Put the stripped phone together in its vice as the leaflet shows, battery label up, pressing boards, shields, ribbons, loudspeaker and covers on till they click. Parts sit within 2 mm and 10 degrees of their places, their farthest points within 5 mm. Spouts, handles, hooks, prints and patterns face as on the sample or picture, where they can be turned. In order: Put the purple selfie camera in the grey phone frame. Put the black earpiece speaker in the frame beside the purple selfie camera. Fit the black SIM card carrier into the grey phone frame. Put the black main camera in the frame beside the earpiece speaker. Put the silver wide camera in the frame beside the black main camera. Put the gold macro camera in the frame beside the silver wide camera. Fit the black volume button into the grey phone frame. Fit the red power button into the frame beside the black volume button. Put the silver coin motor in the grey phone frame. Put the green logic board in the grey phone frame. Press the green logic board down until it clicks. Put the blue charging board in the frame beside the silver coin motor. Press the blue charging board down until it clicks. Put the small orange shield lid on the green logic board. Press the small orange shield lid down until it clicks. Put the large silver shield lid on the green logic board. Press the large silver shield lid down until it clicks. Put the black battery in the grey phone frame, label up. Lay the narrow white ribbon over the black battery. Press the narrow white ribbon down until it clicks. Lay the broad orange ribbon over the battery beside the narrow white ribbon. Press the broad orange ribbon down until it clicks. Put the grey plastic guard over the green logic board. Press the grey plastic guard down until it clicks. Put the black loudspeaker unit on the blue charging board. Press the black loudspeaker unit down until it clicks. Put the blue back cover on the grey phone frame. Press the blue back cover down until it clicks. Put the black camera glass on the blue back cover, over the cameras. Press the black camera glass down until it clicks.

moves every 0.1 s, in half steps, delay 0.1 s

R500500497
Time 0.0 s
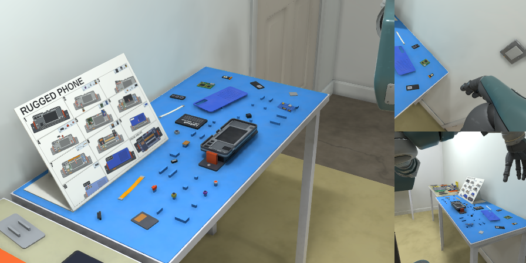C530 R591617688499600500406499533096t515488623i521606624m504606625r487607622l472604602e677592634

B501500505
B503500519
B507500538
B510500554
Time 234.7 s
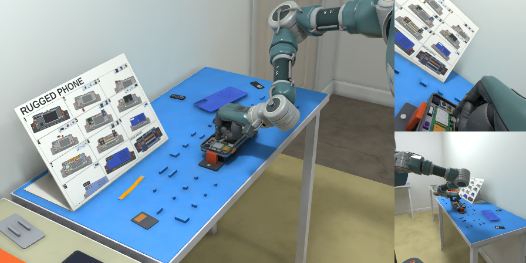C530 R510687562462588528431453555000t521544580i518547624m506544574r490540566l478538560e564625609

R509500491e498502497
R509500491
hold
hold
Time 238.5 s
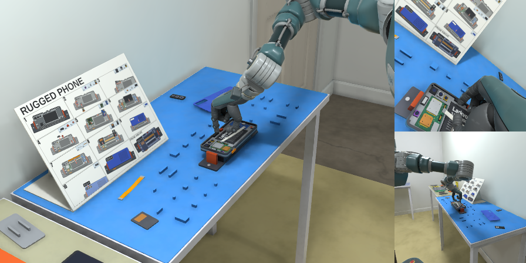C530 R514684563498600498418500557023t518526619i515584628m506544574r490540566l478538560e575613620

Rt499473500
hold
Rt500496499
R500502497t500506501i500497501
R496512491500502500500t499512501i499492502
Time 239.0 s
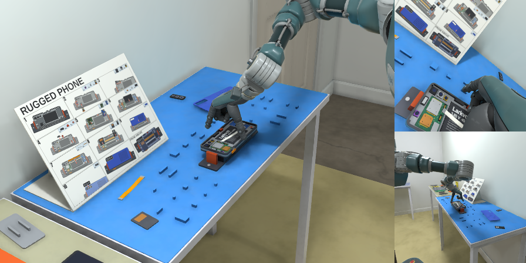C530 R514683563498600498418500557071t516488623i515606624m506544574r490540566l479539559e575613620

R494524485501504502500t500514500i500489501
R492528481t500512495i500488499
R492526481503502500500t500511489i500489494
R495520489t502513484i500491493
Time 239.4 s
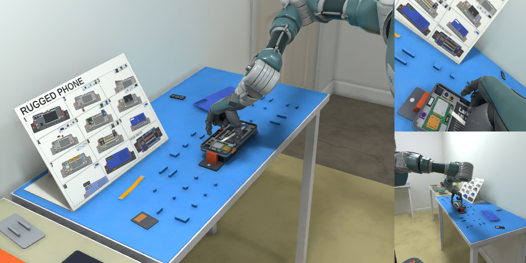C530 R513687561498600498419499559051t514503623i515593625m506544574r490540566l479539559e572615618

Rt506516494i501489502
Rt507523504i503472504m500500497r500500498l500500498
Rt505532506i503457500r500500497l501500497
Rt506538499i504454494m500500497r500500497
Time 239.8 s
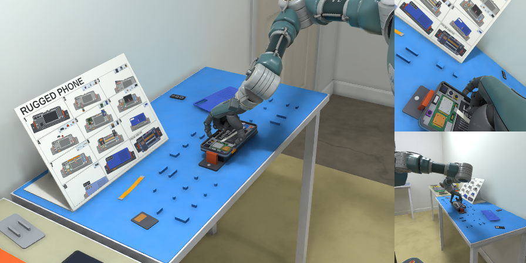C530 R513688560498600499419498559049t511506618i514595623m506544573r490540566l478539559e570616617

R499520498t507541495i504461490m500500497r500500497l501501497
Rt508542491i505463489m500500497r500500497
Rt508542490m500500497r500500497l500500498
Ri506463489m500500497r500501497l500500498
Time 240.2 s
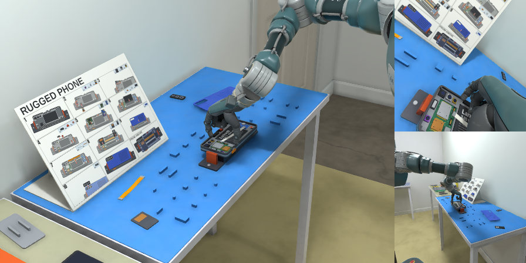C530 R512687560498600499419499559046t510504623i513586624m506544569r490540562l479540555e570616617

hold
Rt508540490i505462490m500500497r500501497l500501498
hold
Rm500500497r500501498l500501498
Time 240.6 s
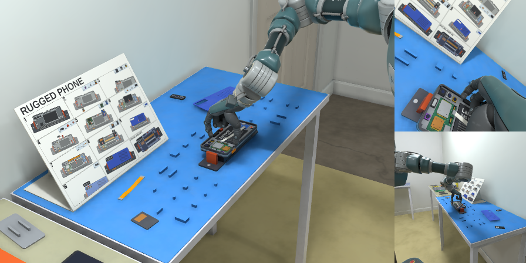C530 R512687560499600498419500559044t511507624i514588623m506544566r490541558l478540553e570616617

hold
hold
Rm500501499r500502499
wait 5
R497526500
R494530499
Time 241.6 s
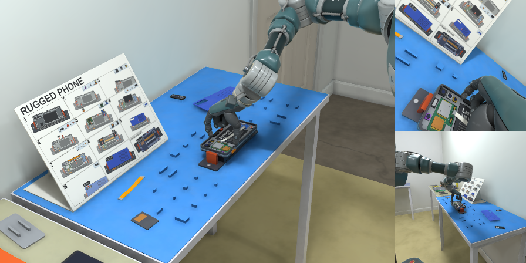C530 R512687560499600498419500559045t511507624i514588623m506545562r490543556l478541551e570616617

R493536500
R493540500502502503500
R494540502
hold
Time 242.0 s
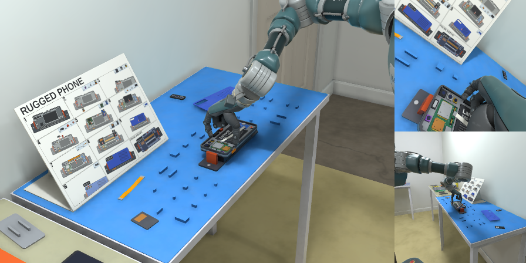C530 R512687560499600497420501560045t509506623i513587623m506545562r490543556l478541551e570616617

hold
R496524501t504522498i503480498
R496508501t500501500i500501500
R496492501t500499500i500501502e498490501
R497478500t500499500i500503502
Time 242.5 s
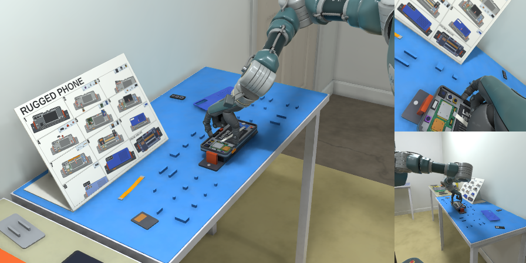C530 R511687560500600498420501560046t509504624i513586623m506545562r490543556l478541551e570616617

R500478500i500504502m500500501
Rt503498501i501503501m500499505r500499502l501498503
Rt505498501i502502501m500499506r500498506l501498505
Rm500500506r500498504l500499504
